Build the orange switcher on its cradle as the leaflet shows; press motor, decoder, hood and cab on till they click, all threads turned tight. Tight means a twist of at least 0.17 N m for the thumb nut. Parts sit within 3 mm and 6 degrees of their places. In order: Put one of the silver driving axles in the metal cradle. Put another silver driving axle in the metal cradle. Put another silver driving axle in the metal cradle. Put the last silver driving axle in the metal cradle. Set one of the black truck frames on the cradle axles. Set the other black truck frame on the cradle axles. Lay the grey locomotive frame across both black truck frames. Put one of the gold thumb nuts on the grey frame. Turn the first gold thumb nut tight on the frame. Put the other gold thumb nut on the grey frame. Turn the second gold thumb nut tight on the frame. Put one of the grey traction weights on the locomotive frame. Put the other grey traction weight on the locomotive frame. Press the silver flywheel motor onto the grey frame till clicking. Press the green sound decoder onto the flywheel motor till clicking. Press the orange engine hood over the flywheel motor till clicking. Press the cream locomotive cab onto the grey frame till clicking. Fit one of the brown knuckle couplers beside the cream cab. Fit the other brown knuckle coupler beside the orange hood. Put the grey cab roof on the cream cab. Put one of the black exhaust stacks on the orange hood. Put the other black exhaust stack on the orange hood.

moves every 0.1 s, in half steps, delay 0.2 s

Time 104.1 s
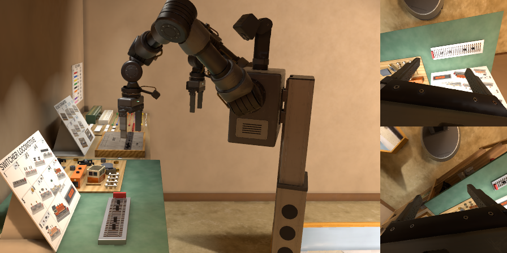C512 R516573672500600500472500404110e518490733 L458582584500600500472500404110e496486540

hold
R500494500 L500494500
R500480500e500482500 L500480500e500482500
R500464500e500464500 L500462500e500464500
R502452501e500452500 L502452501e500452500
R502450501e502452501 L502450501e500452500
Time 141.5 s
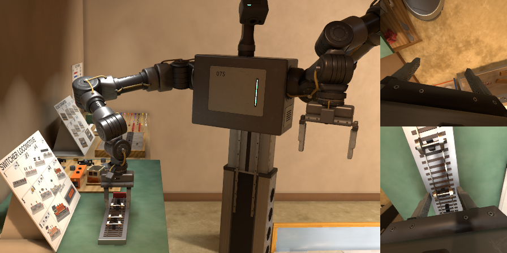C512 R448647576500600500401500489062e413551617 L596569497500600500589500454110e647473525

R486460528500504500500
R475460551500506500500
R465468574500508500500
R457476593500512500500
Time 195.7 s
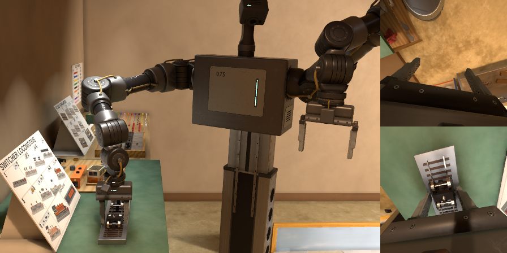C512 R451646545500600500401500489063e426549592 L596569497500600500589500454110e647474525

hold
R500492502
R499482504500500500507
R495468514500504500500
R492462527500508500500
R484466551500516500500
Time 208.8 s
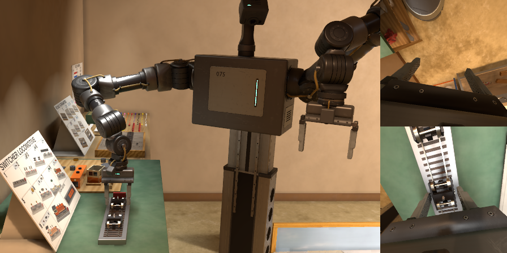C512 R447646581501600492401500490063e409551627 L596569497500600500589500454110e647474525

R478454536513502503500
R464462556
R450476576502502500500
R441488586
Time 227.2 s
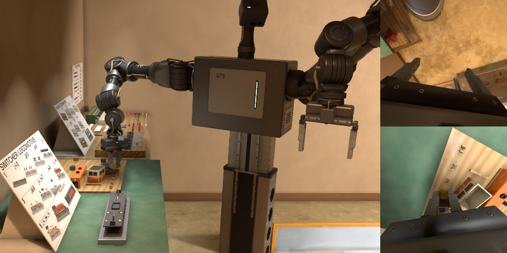C512 R431637655500600500426500433023e423537707 L596569497500600500589500454110e647474526

R518490387500466500500e444506361
R518490387500466500500
R516490387498466500500
R518492389500466500500
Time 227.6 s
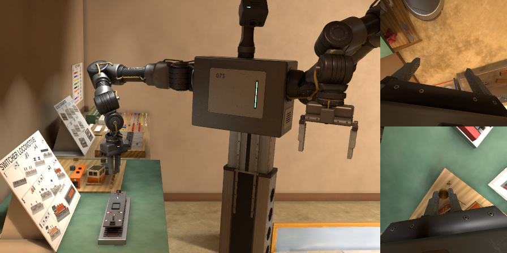C512 R435635629500600500446501416023e407539673 L596569497500600500589500454110e647474525

R518492389500466500500
R518492387500466500500
R518492387498466500500
R518490389498466500500e515490385
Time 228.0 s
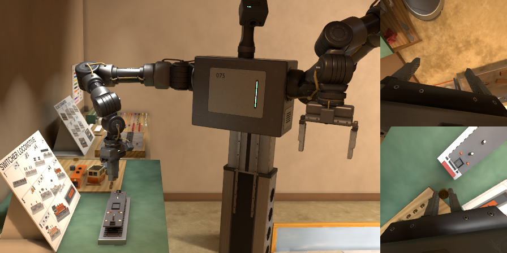C512 R438634609500600501465501406023e405539652 L596569497500600500589500454110e647474525

R518490387500466500500e520486388
R518490387500466500500
R518490387498468500500
R518492387498470500500
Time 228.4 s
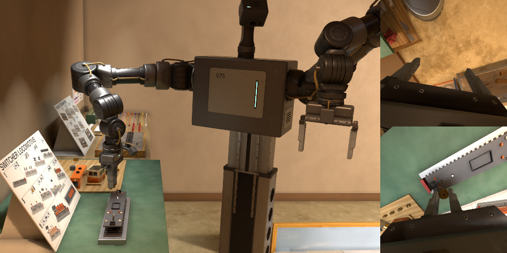C512 R441632587500600500488500401023e407538629 L596569497500600500589500454110e647474525

R516492389498474500500
R517492393500476500500
R514496404500480500500
R513502417498484500500
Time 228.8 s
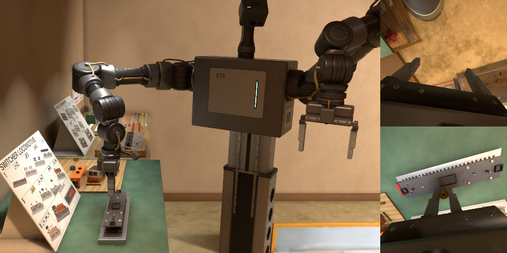C512 R445631564500600500510500400023e414537609 L596569497500600500589500454110e647474525

R510508440498490500500
R505514462498494500500
R502516481
R501514494
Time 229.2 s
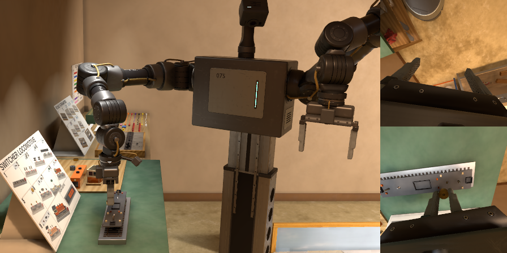C512 R448631546500600500522500402023e423537594 L596569497500600500589500454110e647474525

R500510500500500500500
hold
hold
hold
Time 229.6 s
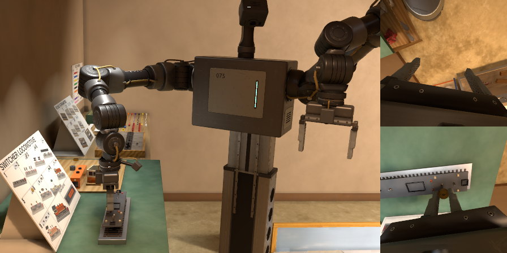C512 R448634544500600500522500403023e424539593 L596569497500600500589500454110e647474525

R500500500
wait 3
R509504504
R516508506
R518514506
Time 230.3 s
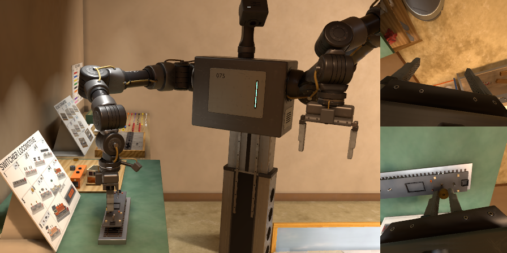C512 R448634544500600500522500403023e424539593 L596569497500600500589500454110e647474525

R514516505
R507514504
R502510501
R500508500
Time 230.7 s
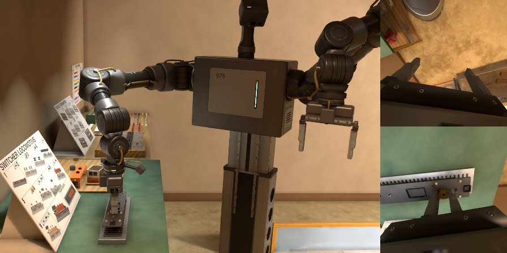C512 R451637545500600500522500403023e425541593 L596569497500600500589500454110e647474525

hold
R500502500
hold
hold
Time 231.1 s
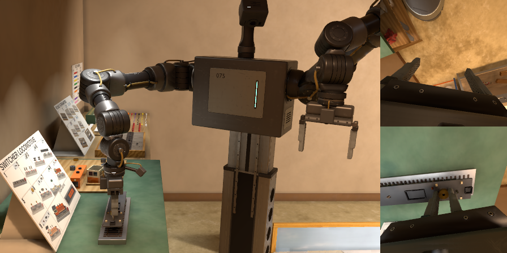C512 R451638545500600500522500403023e425542593 L596569497500600500589500454110e647474525

R500500500500548500500
R500500498500596500500
R500500498500620500500e499516504
R500500498500622500500
R500500498500624500500e501500498
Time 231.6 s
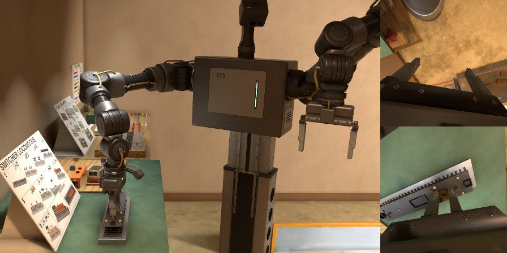C512 R451638545500600500481500402023e425544593 L596569497500600500589500454110e647474525

R500500498500624500500
R500500498500624500500e500498500
R500500498500624500500e500500500
R500500500500624500500e499498502
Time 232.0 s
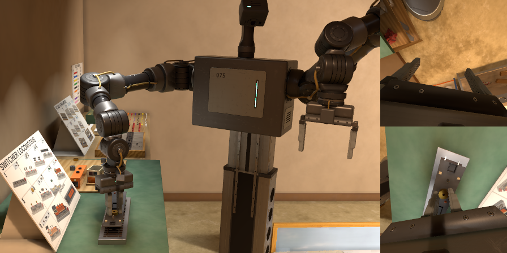C512 R451638545500600501413500450023e425545593 L596569497500600500589500454110e647474525

R500500500500624500500e499498502
R498500500500624500500
R498500500500624500500e501496496
R498500500500624502500
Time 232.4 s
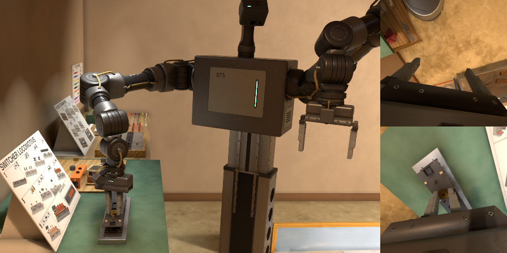C512 R451638545500600500406500534023e425545593 L596569497500600500589500454110e647474525

R498500500500622502500e500498500
R500500500500624500500e499500502
R500500500500624500500e500500500
R500500502500624500500e501496496
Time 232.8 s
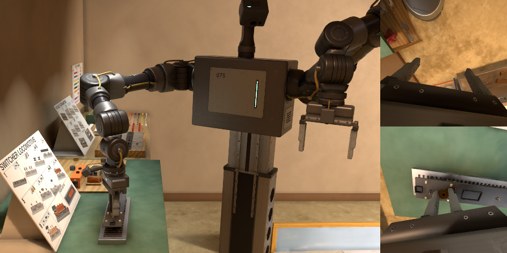C512 R451638545500600500465500594023e424545594 L596569497500600500589500454110e647474525

R500500502500622500500
R500500502500622500500e499498502
R500500502500622500500
R500500500502624500500e503500495
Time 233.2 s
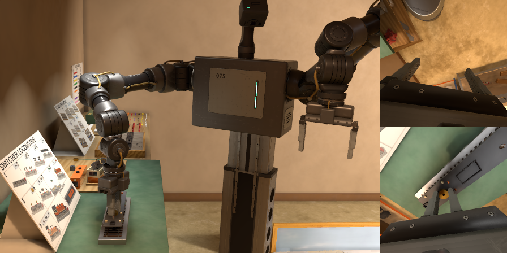C512 R451638545500600500549500587023e424545594 L596569497500600500589500454110e647474526

R500500502502624500500e501498498
R502500500500624500500e501500498
R502500500500624500500e500496500
R502500500500624500500
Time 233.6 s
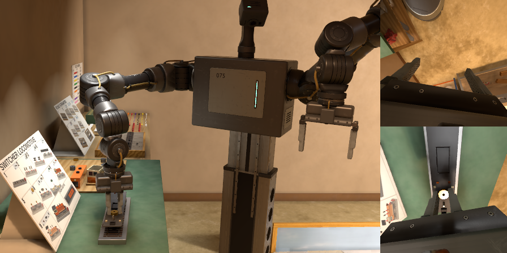C512 R451638545500600500598500520023e424545594 L596569497500600500589500454110e647474525

R502500500500616500510
R500500500500576500508e500510500
R500500500500532500500
hold
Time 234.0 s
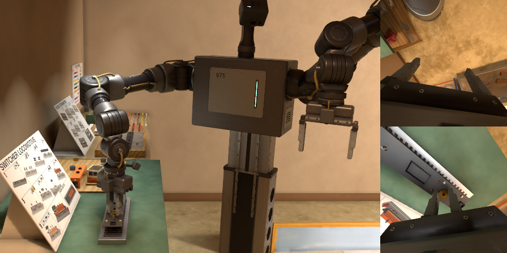C512 R451639545500600500582500442025e424547594 L596569497500600500589500454110e647474525

hold
hold
R500500500500452500500
R500500500500404500500
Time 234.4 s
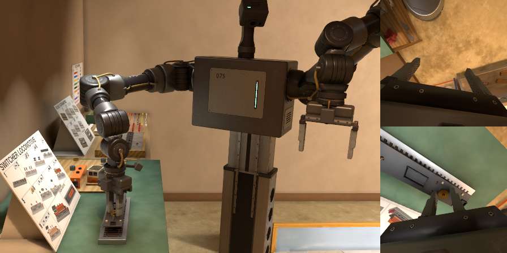C512 R451639545500600500578500437031e424547594 L596569497500600500589500454110e647474526

R500500500500378500500e504476491
R500500500500376500500
R500498500500378500500
R500498500500376500500
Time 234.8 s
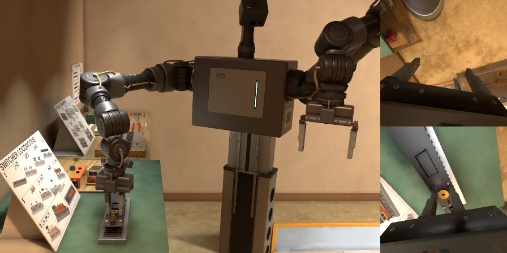C512 R451639545500600500600500496031e425544593 L596569497500600500589500454110e647474525

R498500500500376500500e504476493
R498500500500376500500
R500500500500376500500e507474488
R500498500500376500500
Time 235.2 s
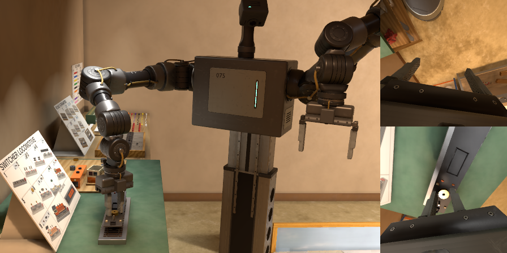C512 R451639545500600500568500573031e425540592 L596569497500600500589500454110e647474525

R500500502500376500500
R500500500500378498500e510472489
R500500500500376500500
R500498500500376500500e503486495
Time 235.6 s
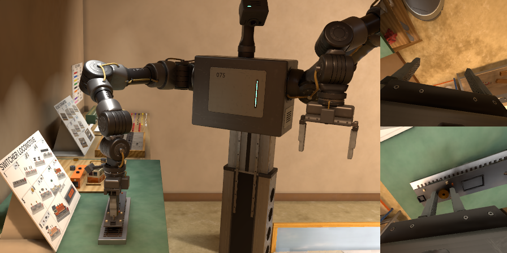C512 R451639545500600500488500599031e427535590 L596569497500600500589500454110e647474525

R500498500500376500500
R500500500500378500500e497506503
R500500500500376500500
R500500502500376500500e497502503
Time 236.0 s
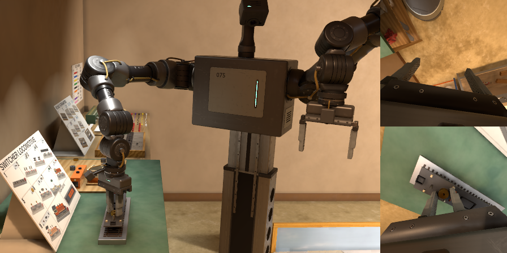C512 R451638545500600500411500546031e428532588 L596569497500600500589500454110e647474525

R500498498500376498500
R500500500500378498500e499504502
R498500500500378500500
R499500502500376500500e497502503
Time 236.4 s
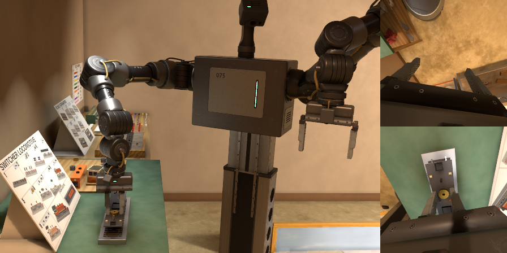C512 R451638545500600500407500463031e428531588 L596569497500600500589500454110e647474525

R500498500500376500500e497506503
R500500500500376500500
R500500500500376500500e505490495
R500500500500384500483
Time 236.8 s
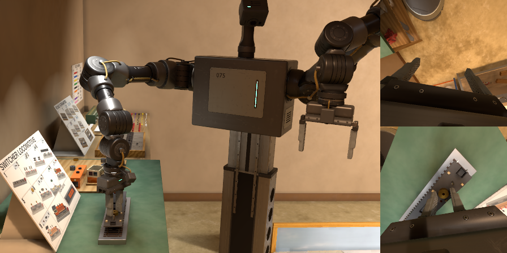C512 R451638545500600500458500409031e428532588 L596569497500600500589500454110e647474525

R500500500500424500500
R500500500500468500500
hold
hold
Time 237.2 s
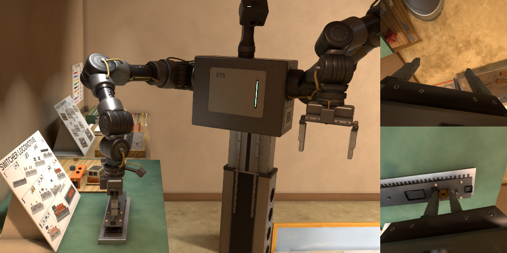C512 R451639545500600500522500402024e429530587 L596569497500600500589500454110e647474525

hold
R500498500500548500500
R500498500500596500500
R500500500500622500500
R500500500500624500500
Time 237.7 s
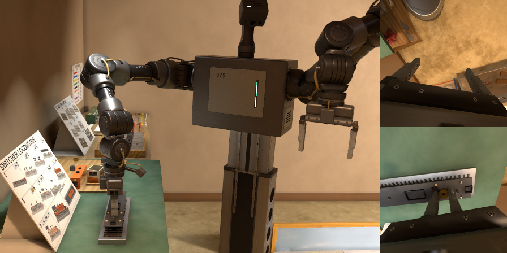C512 R451639545500600500512500401023e429530587 L596569497500600500589500454110e647474525

R500500500500624500500
R500500500498624500500
R500500500498624500500e492520508
R500500498500624500500
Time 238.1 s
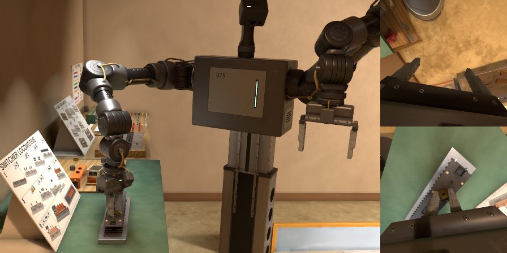C512 R451639545500600501433501425023e427536590 L596569497500600500589500454110e647474525

R500498498500624500500
R500500498500622502500
R500500500500624502500
R500500500500624500500
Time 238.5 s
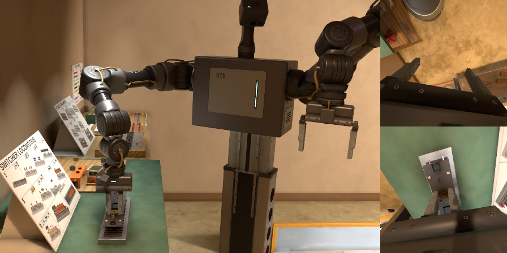C512 R451639545500600500400500502023e425540592 L596569497500600500589500454110e647474525

R500500500500624500500
R500500500500624500500e500504500
R500500500500624500500e500496500
R500500500500624502500
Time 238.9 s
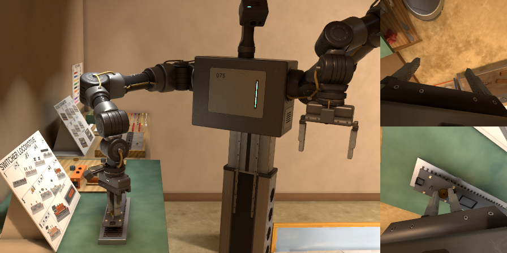C512 R451639545500600501437500578023e424546593 L596569497500600500589500454110e647474525

R500500500500624502500e501500498
R500500500500624500500
R500500500500624500500e500496500
R500500500500624500500e500496500
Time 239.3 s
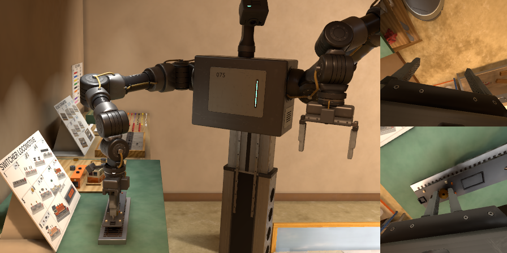C512 R451639545500600500518500598023e425546593 L596569497500600500589500454110e647474525

R500500500500622500500e500494500
R500498500500624500500e499498502
R500498500500624500500
R500500500500624500500e499498502
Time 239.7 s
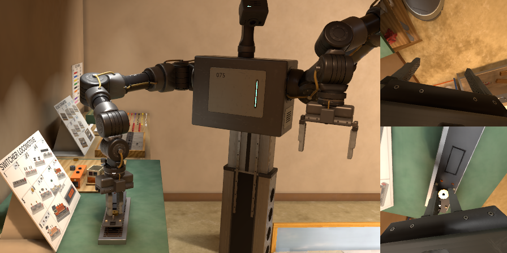C512 R451639545500600500586500550023e425545593 L596569497500600500589500454110e647474525

R500500500500624500500
R500498500500616500510e500504500
R500498500500576500508
R500500500500532500500
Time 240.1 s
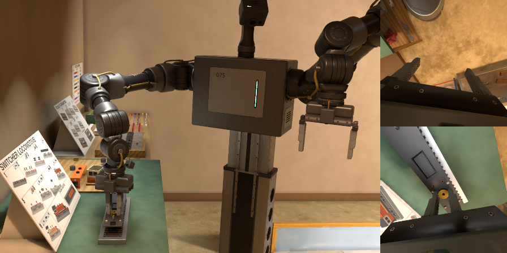C512 R451639545500600500590500457023e425546594 L596569497500600500589500454110e647474525

hold
R500500502
hold
hold
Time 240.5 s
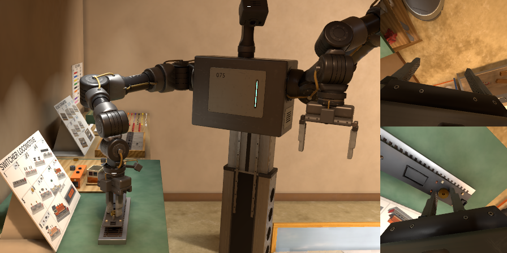C512 R451639545500600500578500437031e425547594 L596569497500600500589500454110e647474525

hold
R500500500500452500500
R500500500500404500500
R500500500500378500500e501476496
R500498500500376500500
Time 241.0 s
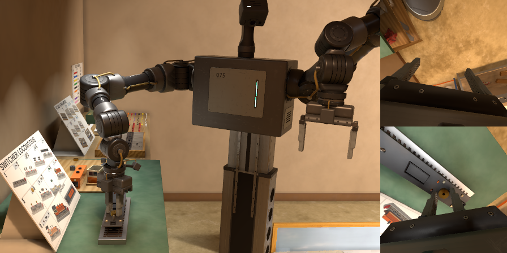C512 R451639545500600500589500454031e424546594 L596569497500600500589500454110e647474525

R500498500500376500500
R500500500500376500500e504474493
R500500500500376500500
R500498500500376500500
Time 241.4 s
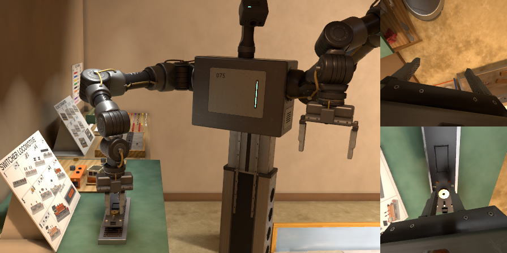C512 R451639545500600500592500538031e425542592 L596569497500600500589500454110e647474525

R500500500500376500500
R500500500500378500500e507474488
R500500502500378500500
R500498500500378500500
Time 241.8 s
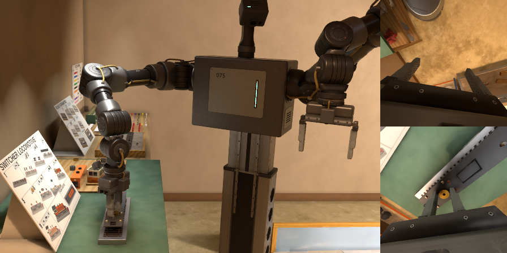C512 R451639545500600500531500595031e426537591 L596569497500600500589500454110e647474525

R500500500500376500500
R500500500500376500500e505490495
R500500500500376500500e503496497
R500500500500376498500e502500500
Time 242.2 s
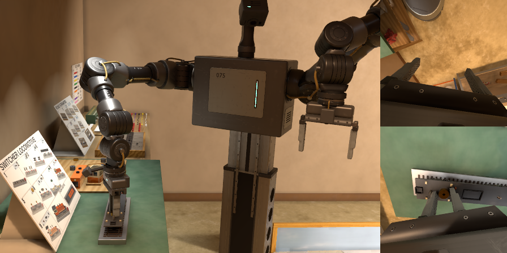C512 R451639545500600500448500585031e428533588 L596569497500600500589500454110e647474525

R500500500500376500500e498498500
R500498500500378500500e498498500
R500500500500376500500e498500500
R500500500500376500500e500500500
